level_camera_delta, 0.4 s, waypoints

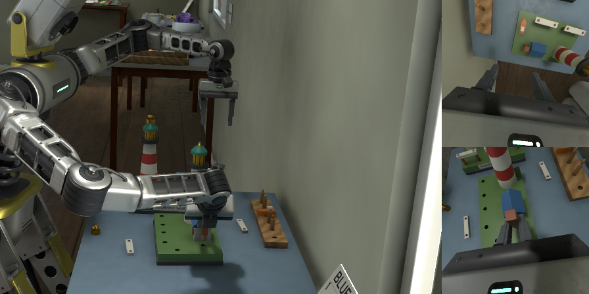R 1 637 1537, -8 70 71, 99 0 11, 15. L 17 482 1948, 0 100 0, -100 0 -5, 68. Base. Camera 728, 2 28 96, 100 -6 0

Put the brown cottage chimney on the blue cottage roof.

R499506501500497500485 L500500500 B500500500
